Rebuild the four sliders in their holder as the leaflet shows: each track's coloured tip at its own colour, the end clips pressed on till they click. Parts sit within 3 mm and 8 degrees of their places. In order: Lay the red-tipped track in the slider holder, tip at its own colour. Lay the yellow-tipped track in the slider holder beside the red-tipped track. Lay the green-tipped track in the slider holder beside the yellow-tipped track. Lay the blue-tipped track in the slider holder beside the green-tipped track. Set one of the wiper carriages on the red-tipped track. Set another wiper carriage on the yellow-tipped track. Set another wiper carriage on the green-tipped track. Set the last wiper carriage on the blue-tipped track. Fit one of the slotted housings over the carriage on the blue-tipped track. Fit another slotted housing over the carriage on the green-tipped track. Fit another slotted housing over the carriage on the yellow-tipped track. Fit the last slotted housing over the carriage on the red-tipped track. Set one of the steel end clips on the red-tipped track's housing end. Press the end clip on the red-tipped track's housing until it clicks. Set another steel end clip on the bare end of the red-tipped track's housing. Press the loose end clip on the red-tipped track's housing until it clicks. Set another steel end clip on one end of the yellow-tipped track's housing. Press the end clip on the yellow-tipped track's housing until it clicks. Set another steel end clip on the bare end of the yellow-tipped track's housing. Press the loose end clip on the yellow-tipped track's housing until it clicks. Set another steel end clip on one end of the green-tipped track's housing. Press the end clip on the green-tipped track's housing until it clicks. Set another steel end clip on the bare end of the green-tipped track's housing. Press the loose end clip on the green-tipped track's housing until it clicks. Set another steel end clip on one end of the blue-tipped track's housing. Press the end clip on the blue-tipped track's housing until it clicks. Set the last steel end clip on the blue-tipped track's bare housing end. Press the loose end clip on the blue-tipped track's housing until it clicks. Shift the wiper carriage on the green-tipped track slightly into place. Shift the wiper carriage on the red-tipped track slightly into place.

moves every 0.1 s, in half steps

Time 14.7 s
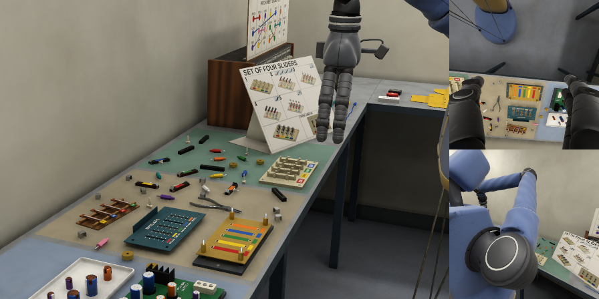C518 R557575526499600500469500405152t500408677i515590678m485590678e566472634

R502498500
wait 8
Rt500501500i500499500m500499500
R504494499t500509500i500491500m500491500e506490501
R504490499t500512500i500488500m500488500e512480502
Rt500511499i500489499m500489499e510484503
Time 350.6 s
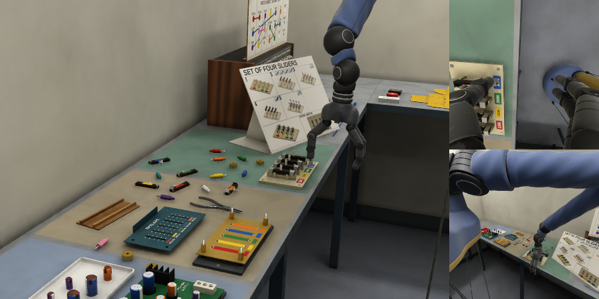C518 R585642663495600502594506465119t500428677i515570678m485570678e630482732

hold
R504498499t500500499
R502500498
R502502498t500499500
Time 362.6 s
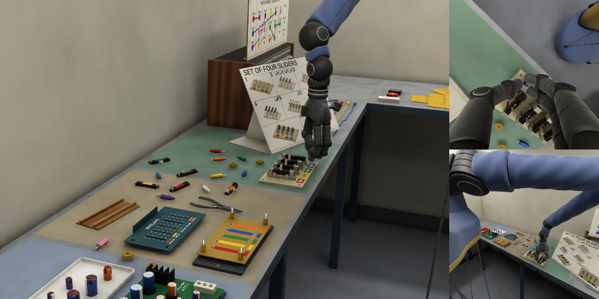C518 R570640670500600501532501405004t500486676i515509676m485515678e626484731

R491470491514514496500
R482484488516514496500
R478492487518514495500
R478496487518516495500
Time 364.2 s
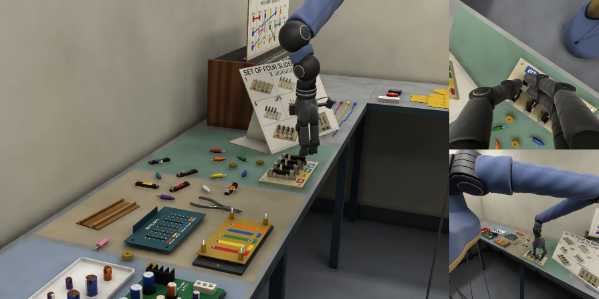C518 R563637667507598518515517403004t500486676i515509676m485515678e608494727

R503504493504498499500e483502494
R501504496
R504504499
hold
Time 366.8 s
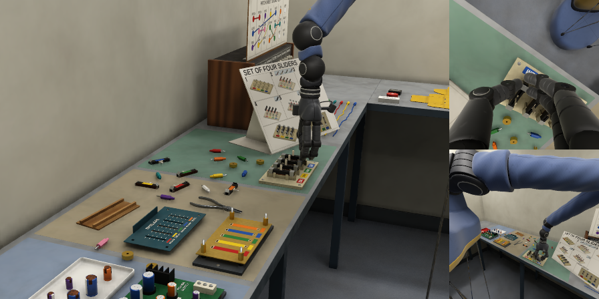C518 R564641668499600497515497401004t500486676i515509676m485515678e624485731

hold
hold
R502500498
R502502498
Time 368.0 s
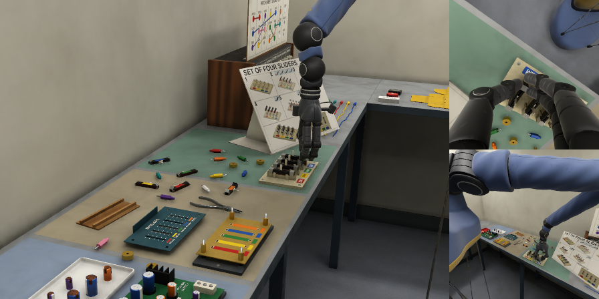C518 R564642668498600497515497401004t500485676i515509676m485515678e623485731

hold
R502500498t500503499m500495498
Rt500501500m500499500
Rt500499500i500502500m500501500
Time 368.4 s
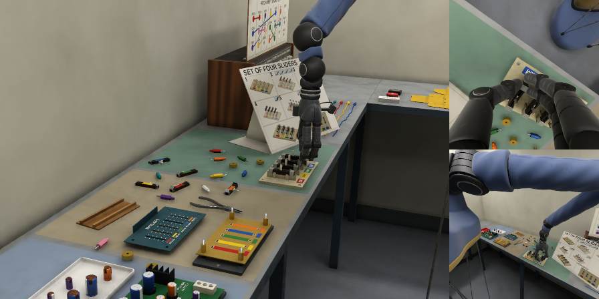C518 R564642668498600497515497401005t500485676i515509676m485516678e623485731

Rt500497500i500503500m500503500
Rt500496500i500505500m500504500
R502494498
R504484497502498500500t500498500i500505501m500501500
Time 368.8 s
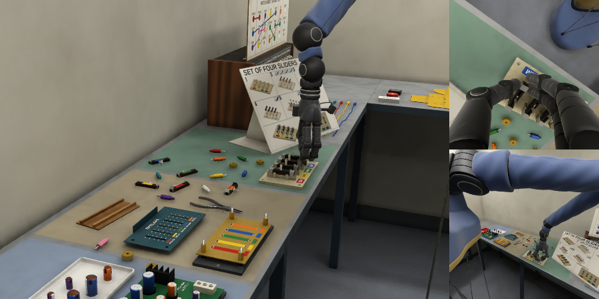C518 R564642668498600497516497401013t500481676i515513676m485519678e623485731

R504474497502494502500t500498500i500505501
R503474495507484503500i500505502
R505482491508476503500
R504492485510472503500
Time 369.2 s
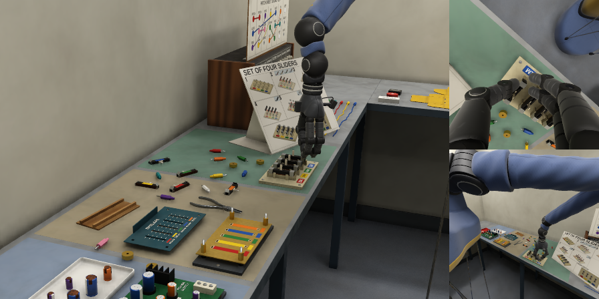C518 R564638667497600501528502404017t500480676i515518678m485519678e624484731

R506496483513470504500i500501500
R506498483513470504500i500501500
R507498481512472502500
R507500481510476501500
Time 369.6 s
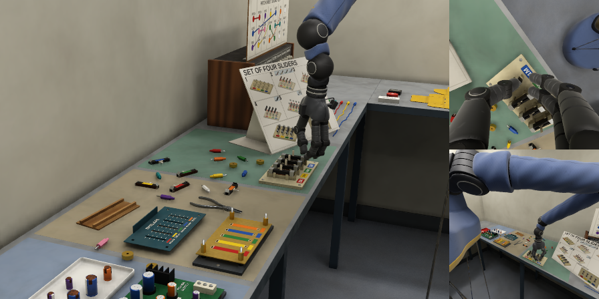C518 R565638665494599508545510411017t500479676i515519678m485519678e620487730

R508502483508480501500
R506508489506488501500
R505514495
R504516497
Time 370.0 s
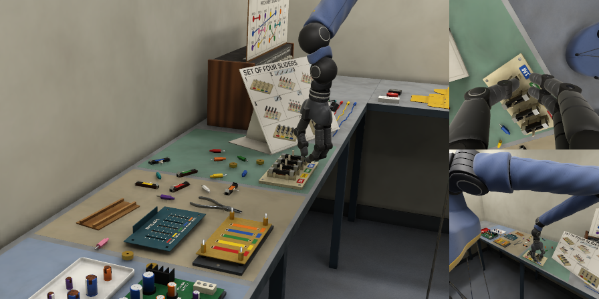C518 R566639663492599513554515417017t500480675i515519678m485519678e616489729

R504520497t500499501
R504524499t500499502
R504526499
hold
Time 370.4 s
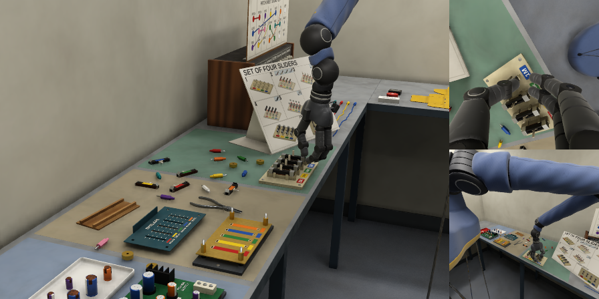C518 R566640663490599514553517417017t500480675i515519678m485519678e616490729

Rt500498503
hold
Rt500498504
R504522497t500500503i500498500m500498500
R504508497t500499501i500498499m500497499
R504492499t500508497i500491497m500491497
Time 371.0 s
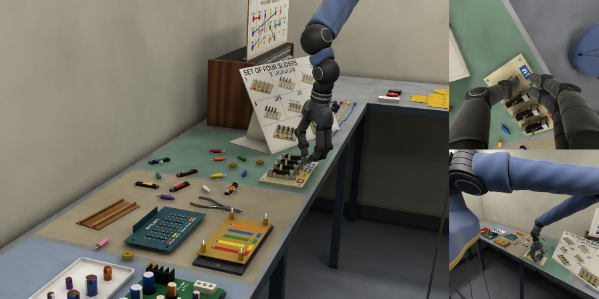C518 R566639663490598514553517417016t500480676i515518678m485518678e616490729

R504468499495494493500t500516493i500486495m500486495
R502446498497484494500t500515494
R497448494499464492500t500494504i500506503m500507503
R491468491501448490500
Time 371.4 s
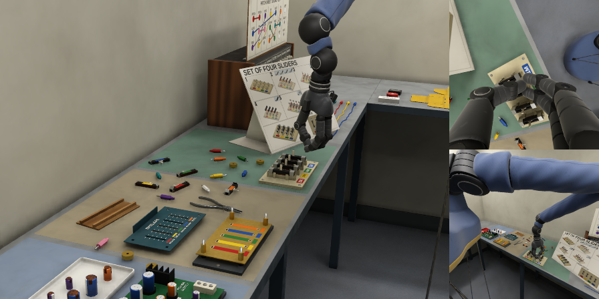C518 R565632663493599511565513425000t500491672i515508675m485508675e620486730

R483486492502440488500
R481492493502438488500t500496501i500504501
R481496493502438488500m500501500
R483496492501438490500
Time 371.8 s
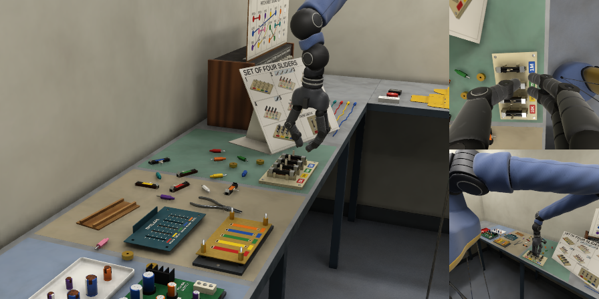C518 R562630661497599511592507461013t500481676i515517678m485517678e616488729

R485496492501438490500
R485496492501438490500
R482498490499438490500
R481498493499440490500
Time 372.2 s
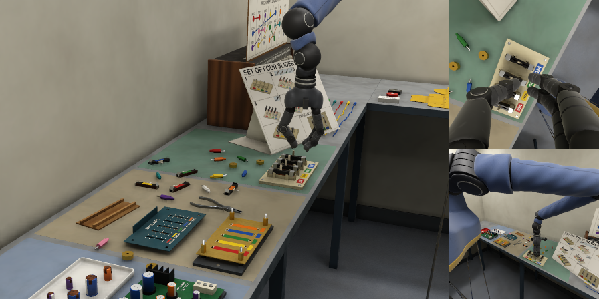C518 R558630660500600510600499505014t500481676i515517678m485517678e612490728

R477500491499442490500
R474504490499448492500
R478512491499468494500e473508494
R483516492500488498500
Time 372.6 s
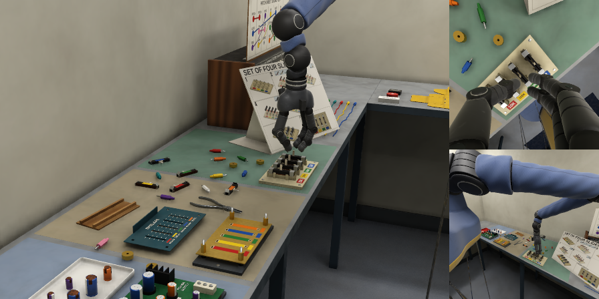C518 R553631658503600509592493539014t500481676i515517678m485517678e606493726

hold
hold
hold
R502498498
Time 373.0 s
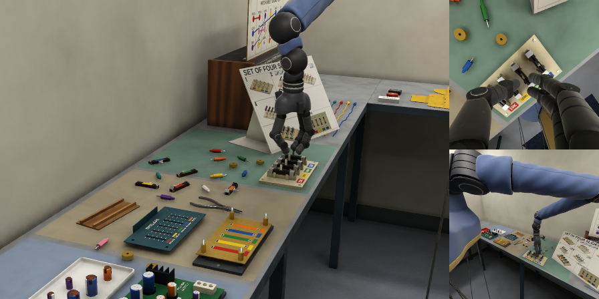C518 R551633658503600509591493540014t500481676i515517678m485517678e604494726

hold
R502498498
hold
hold
hold
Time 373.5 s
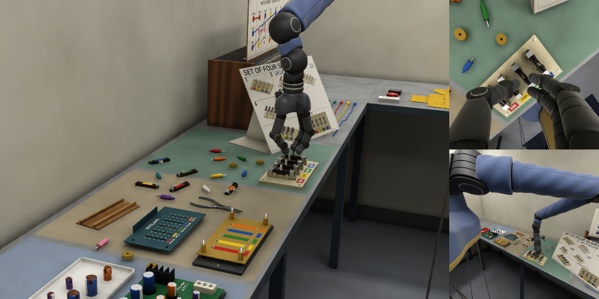C518 R551633658503600509591493540014t500481676i515517678m485517678e604494726

R502510498
R501522496
R501526496
R501522496
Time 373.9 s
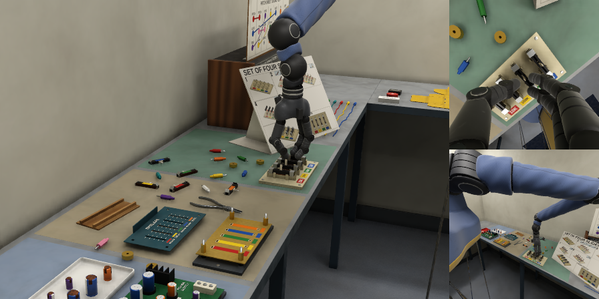C518 R551638658503600509591493540014t500481676i515517678m485517678e602496725

hold
hold
R502498500
hold
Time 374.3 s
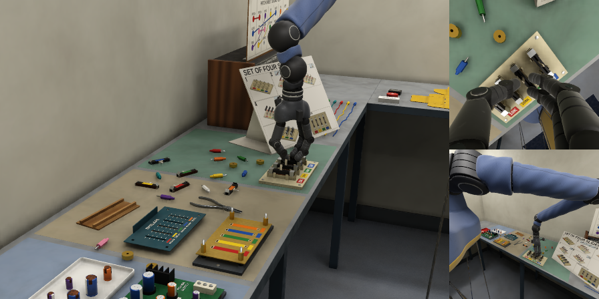C518 R551638658503600509591493540013t500481676i515517678m485516678e602496725

Rm500502501
hold
Rt500504500i500496500m500498501
Ri500495500m500496501
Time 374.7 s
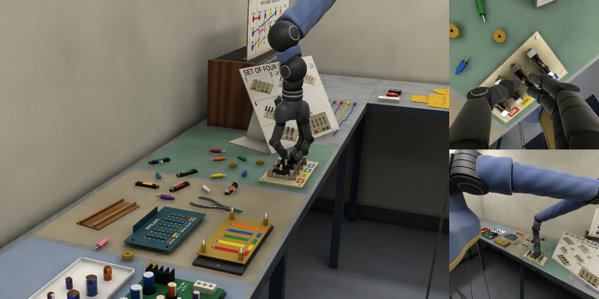C518 R551638658503600509591493540010t500483676i515516678m485516678e602496725

Rt500505500i500495500
Rt500505500i500495500m500495500
Rt500504500i500495500m500494500
Rt500505500i500495500m500495500
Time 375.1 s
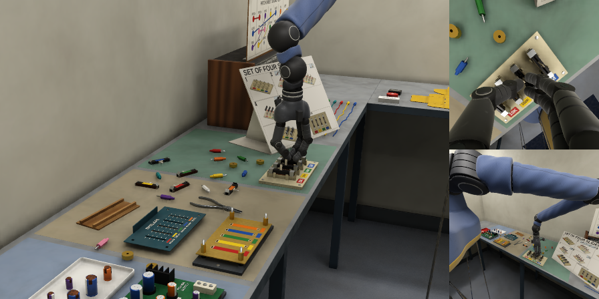C518 R551639658503600509591493540000t500489676i515510678m485510678e602496725

R502498498t500501500i500499500m500499500
Rt500504499i500497499m500497499
Rt500507497i500494498m500495498
Rt500508497m500494498
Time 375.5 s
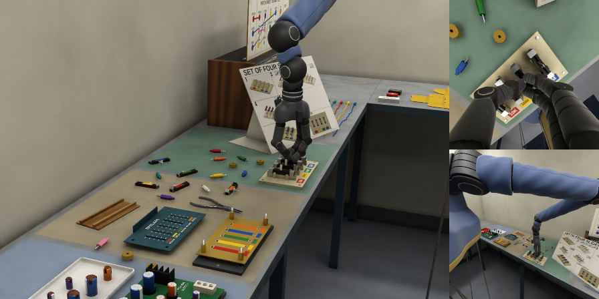C518 R551639658503600509591493540000t500492676i515507678m485506677e602496725

hold
Ri500494498
hold
R504496497
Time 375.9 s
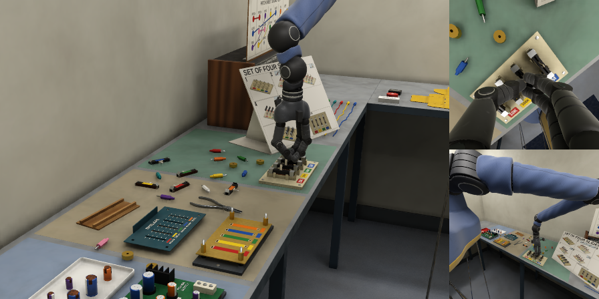C518 R551639658503600509591493540000t500493676i515507678m485506677e602496725

R506496497i500494497
hold
R504498497
hold
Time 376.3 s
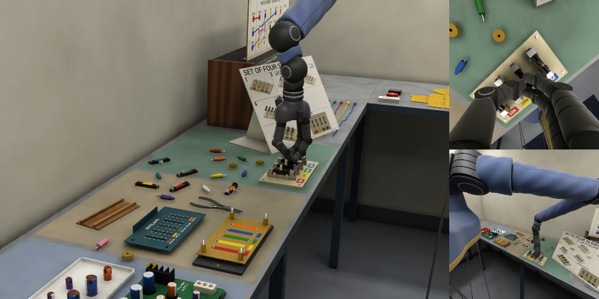C518 R551639657503600509591493540000t500493676i515507678m485506677e602496725

hold
Rt500505498i500495498
Rt500502499i500498499m500498499
Rt500499500i500501500m500501500
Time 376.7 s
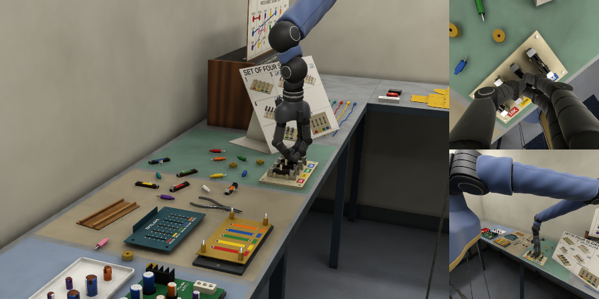C518 R551639657503600509591493540000t500493676i515507678m485506677e602496725

Rt500498500i500502500m500502500
Rt500497500i500503500m500503500
Rt500496500i500504500m500504500
Rt500491500i500508500m500509500
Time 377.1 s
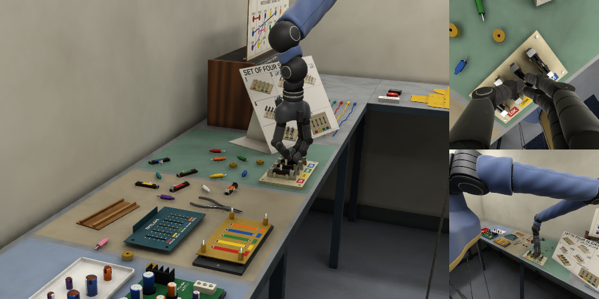C518 R551639657503600509591493540000t500488676i515511678m485509677e602496725

Ri500507500m500508501
Rm500506501
Rt500498501m500504501
Ri500501500m500504501
Rm500504501
Rm500505501
hold
Rm500506502
hold
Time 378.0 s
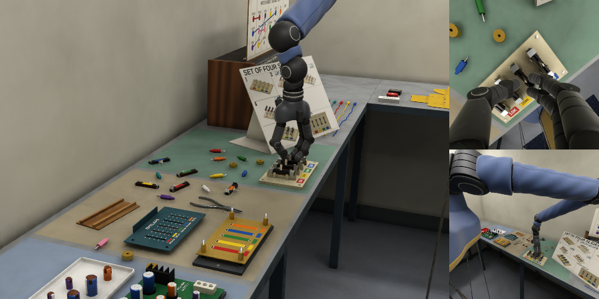C518 R551639657503600509591493540013t500481677i515517678m485516677e602496725

hold
R504484499m500506502
R504472499
R502468498m500502501
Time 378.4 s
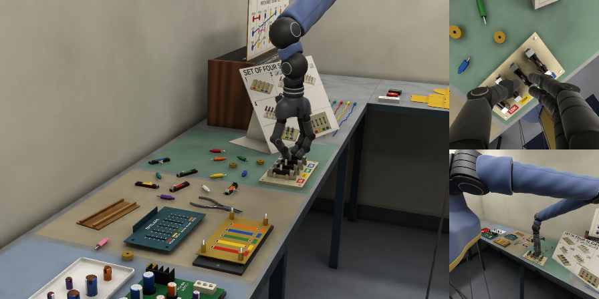C518 R552635658503600509591494540015t500481677i515517678m485521679e603495725

R501472496m500498499
R500482498m500497499
hold
R502498498
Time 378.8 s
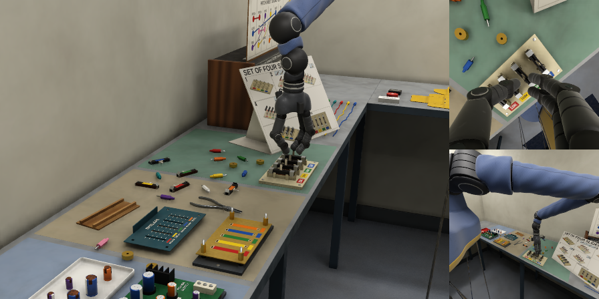C518 R551633658503600509591494540014t500481677i515517678m485518678e604494726

Rm500499500
hold
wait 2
R501488492
R495480482
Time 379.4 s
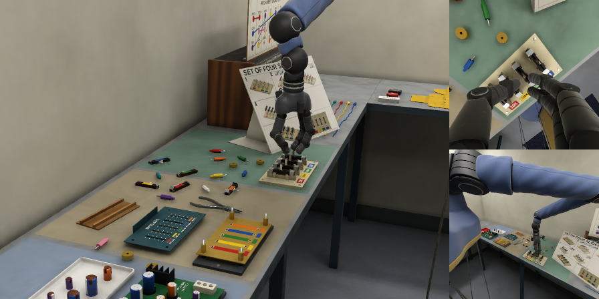C518 R551632657503600509591493540014t500481677i515517678m485518678e604494725

R489480463
R482486446
R476492435
R474498433
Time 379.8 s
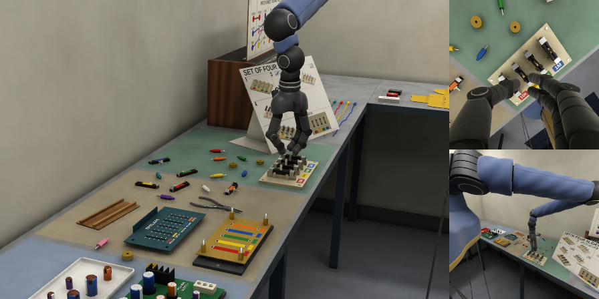C518 R547630645503600509591494540014t500481677i515517678m485518678e595498722

R479504438
R485506452
R491510467e469512482
R495512480500500502500e480504489
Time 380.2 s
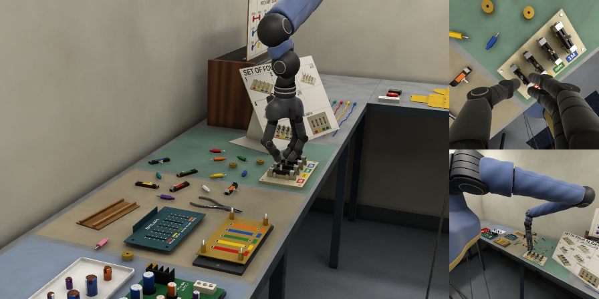C518 R543631637503600509591493540014t500481677i515517678m485518678e585503717

Re493502495
R501500496
hold
hold
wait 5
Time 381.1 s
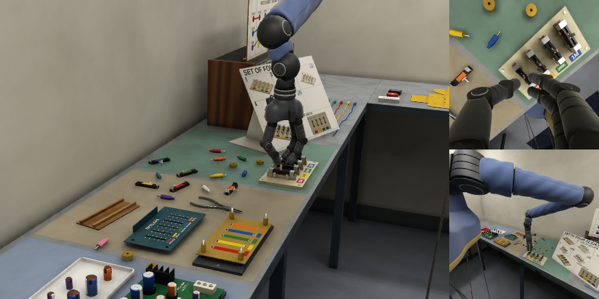C518 R543633636502600509591494540014t500481677i515517678m485518678e584503716

R504510497
R504524497
R502528498
R502522500
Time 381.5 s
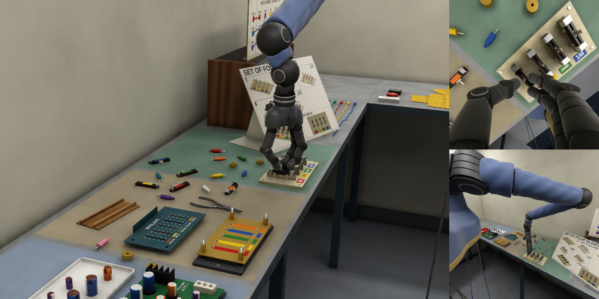C518 R543638636503600509591494540014t500481677i515517678m485518678e583505715

R502510498
hold
hold
hold
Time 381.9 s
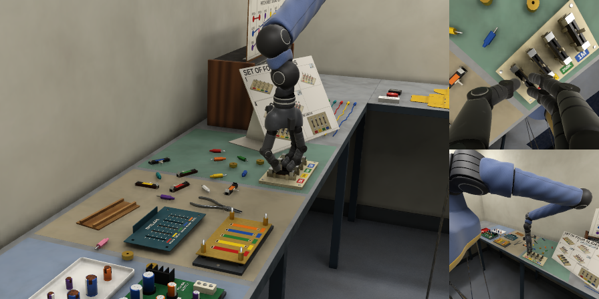C518 R543638636503600509591494540013t500481677i515517678m485517677e583505715

Rt500506500i500495500m500496501
hold
Rt500506499m500496500
Rt500506500i500495500m500495500
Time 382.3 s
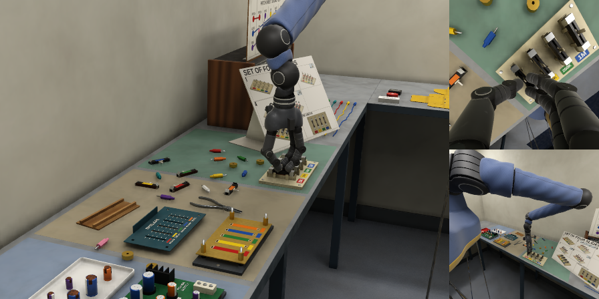C518 R543639636503600509591494540002t500488677i515513678m485512678e583505715

Rt500505500i500495500m500495500
Ri500495500m500496500
Rt500502499i500499500m500499500
Rt500505498i500497499m500498499
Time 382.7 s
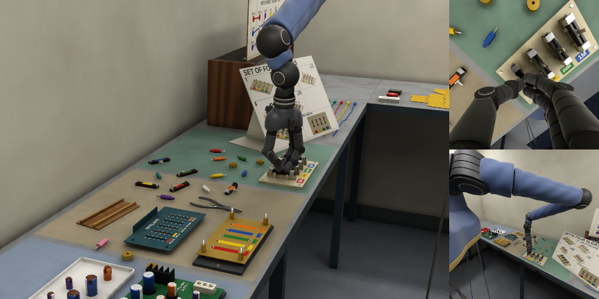C518 R543639636503600509591494540000t500492677i515509678m485508678e583505715

Rt500507497i500495498m500496498
Ri500494497
Rt500506497i500494497m500495498
hold
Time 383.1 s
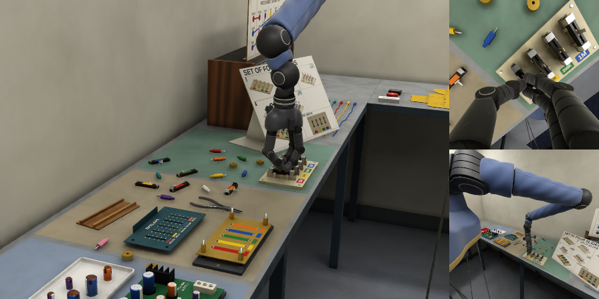C518 R543639636502600509591494540000t500494676i515508678m485506677e583505715

R504496497
R506496497
hold
hold
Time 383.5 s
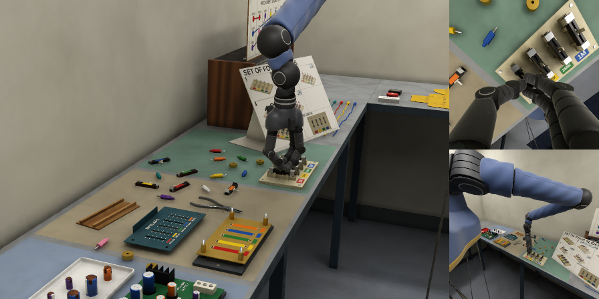C518 R543639636502600509591494540000t500494676i515508677m485506677e583505715

R504498497
hold
hold
hold
Rt500503499i500497499m500498499
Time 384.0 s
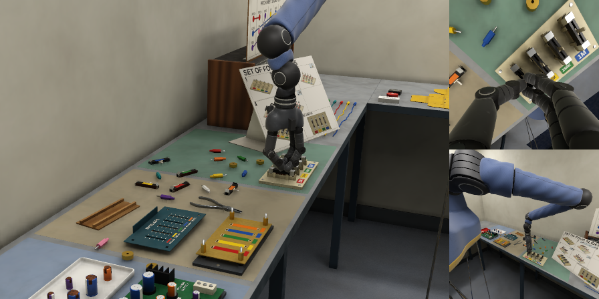C518 R543639636502600509591494540000t500494676i515508677m485506677e583505715

Rt500499500i500499500m500499500
Rt500498500i500502500m500502500
Rt500497500i500503500m500503500
Rt500497500i500504500m500505500
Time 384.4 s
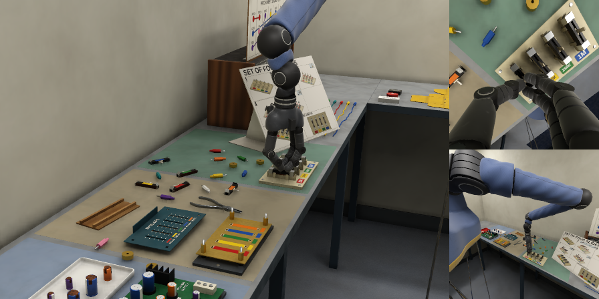C518 R543639636502600509591494540000t500492676i515509678m485507677e583505715

Rt500491500i500508500m500509500
Rt500491500i500506500m500507501
Rm500505501
Ri500502500m500503501
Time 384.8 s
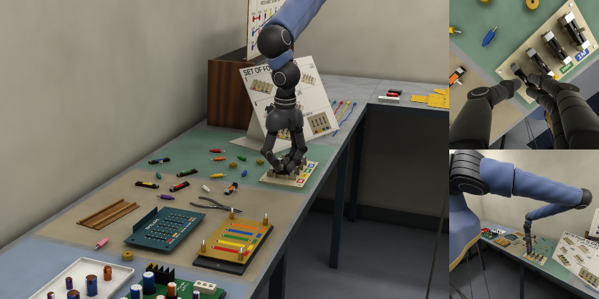C518 R543639636502600509591494540011t500482676i515516678m485515677e583505715

Rm500503501
Rm500504501
hold
Rm500505501
Rt500500501m500505502
hold
Rm500505502
hold
Rm500506502
hold
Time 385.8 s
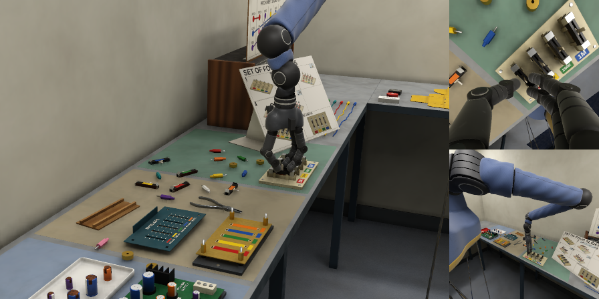C518 R543638636502600509591494540013t500481677i515517678m485516677e583505715

R504490499
R504478499m500507502
R502470500m500503501
R502470498m500498499
